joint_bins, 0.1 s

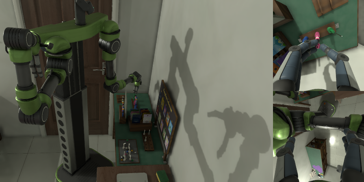R joints 58 78 109 4 108 -3, 189 -404 1668, -23 36 -90, 56 -71 -42, 126, tips 0 -75 146, 12 74 147, -12 74 147. L joints 85 -1 89 -17 -51 -157, 88 661 893, -3 0 -100, -23 97 0, 5, tips 0 12 146, 12 -10 147, -12 -11 146. Torso joints 797. Base. Camera 1021 -940 2165, -42 71 -56, 83 55 9

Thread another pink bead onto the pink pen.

128 128 128 128 128 128 255 128 128 128 128 128 128 128 128 128 128 128 124 127 131 130 4 128 128 128 128 128 128 128 128 128 128 128 128 128
